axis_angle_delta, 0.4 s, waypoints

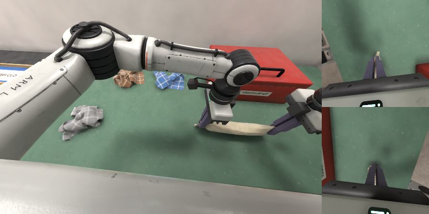R 366 -404 855, 0 0 -100, -100 1 0, 5. L 369 -139 856, 0 0 -100, 100 -1 0, 7. Base. Head 6 54. Camera 142 7 1265, 58 6 -81, 10 -99 0

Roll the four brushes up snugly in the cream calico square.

right position: 1.6 0.1 -1.3; rotation: -0.37 -0.79 0.49 0.2; gripper: 0.6
left position: 1.7 0.1 -1.3; rotation: -0.71 -0.64 0.29 0.2; gripper: 0.5
base: 0.0 0.0 0.0
